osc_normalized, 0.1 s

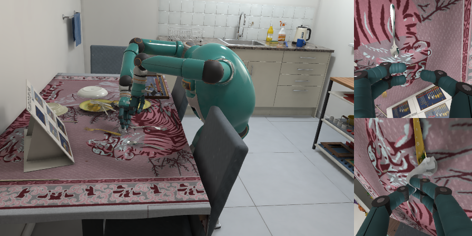R 539 139 53, 14 56 -82, -55 -64 -53, 0, tips 0 -5 146, 12 2 146, -12 4 148. L 516 310 184, 14 2 -99, 51 86 9, 21, tips 0 20 130, 12 -18 130, -12 -18 130. Base. Camera 744 1532 690, -30 -87 -38, -95 31 6

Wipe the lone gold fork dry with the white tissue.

[0.106, -0.144, 0.056, 0.019, 0.032, -0.001, 1.00, 0.000, 0.004, -0.009, 0.000, -0.008, -0.006, 0.000, 0.000, 0.000, 0.000, 0.000, 0.000, 0.000, 0.000, 0.000, 0.66, 0.000, 0.000, 0.000, 0.000, 0.000, 0.000, 0.000, 0.000, 0.000, 0.000, 0.000, 0.000]
